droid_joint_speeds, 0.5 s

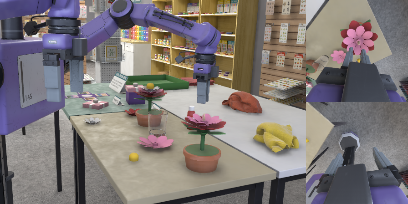R joints 152 67 61 126 -11 -126 101, 346 -247 341, 0 0 -100, 0 -100 0, 94. L joints 132 19 31 70 -11 -87 35, 607 228 243, 0 0 -100, -19 -98 -1, 26. Torso joints 833. Base. Camera 688 -906 486, -21 95 -22, 97 22 2

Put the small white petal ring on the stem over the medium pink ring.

[0.00, 0.01, 0.00, 0.00, 0.00, 0.00, 0.00, 0.00, 0.47, 0.44, -0.18, 0.55, -0.18, -0.03, 0.00, 0.73, 0.000, 0.000, 0.000, 0.000]
